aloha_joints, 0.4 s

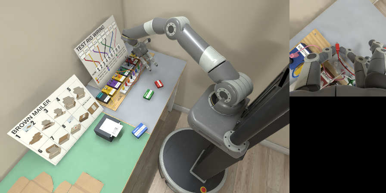R joints 15 70 19 57 -75 92 -161, 697 -200 869, -27 -45 -85, -86 52 0, 7, tips 0 -17 176, 30 100 173, 0 14 178, -30 105 172. Torso joints 813. Base. Camera 64 595 1777, 37 -44 -82, -76 -65 0
[0.261, 1.224, 0.325, 0.998, -1.305, 1.600, -2.815, 0.05, 0.000, -0.017, 0.176, 0.030, 0.100, 0.173, 0.000, 0.014, 0.178, -0.030, 0.105, 0.172, 0.813, 0.000, 0.000, 0.000]

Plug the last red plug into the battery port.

[0.349, 1.113, 0.396, 1.157, -1.249, 1.493, -2.760, 0.00, 0.000, -0.006, 0.172, 0.030, 0.103, 0.173, 0.000, -0.004, 0.170, -0.030, 0.107, 0.170, 0.814, 0.000, 0.000, 0.000]
